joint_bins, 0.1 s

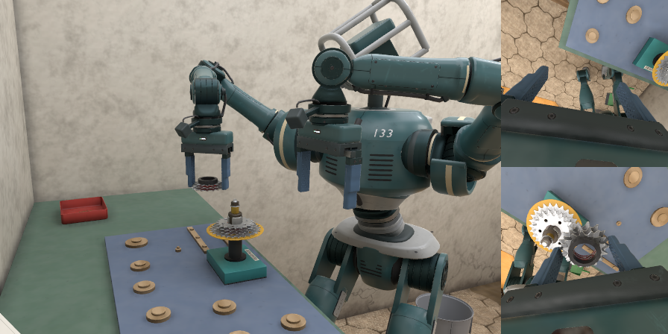R joints -34 133 47 111 -56 82 -154, 402 -240 212, 0 0 -100, 36 -93 0, 74. L joints 123 26 -101 88 -61 94 -141, 457 94 257, 0 -1 -100, -36 -93 1, 110. Torso joints 322. Base. Camera 1084 428 445, -77 -61 -20, -62 78 0

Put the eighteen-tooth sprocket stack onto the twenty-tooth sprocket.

120 134 141 130 127 129 120 149 128 128 128 127 128 129 128 255 127 128 128 128
